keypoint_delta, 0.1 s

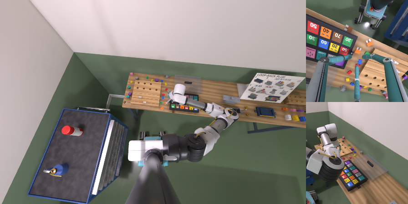R 154 1018 415, -12 98 14, -96 -14 22, 39, tips 0 -26 199, 22 13 199, -23 13 199. Base. Camera 1137, 0 93 36, 100 0 0

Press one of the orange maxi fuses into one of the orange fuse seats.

R469548454463489563455474519t500500500i500500500m500500500 B500500500
